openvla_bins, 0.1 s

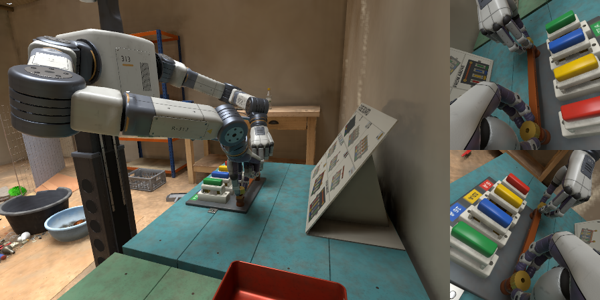R 41 106 683, 4 96 26, 39 -26 89, 20, tips 15 29 124, 24 64 125, 6 64 124, -10 43 56, -22 41 51. L 113 55 864, 5 97 25, 1 -25 97, 19, tips 16 -29 124, 24 -64 125, 5 -64 125, -10 -42 57, -22 -41 51. Base. Camera 1138, -5 -97 -25

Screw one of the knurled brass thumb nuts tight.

128 128 128 128 150 134 15 128 128 128 128 128 128 128 128 128 128 128 128 128 128 128 128 128 128 129 160 136 12 127 128 128 128 128 128 128 128 128 128 127 127 128 128 128 128 128 128
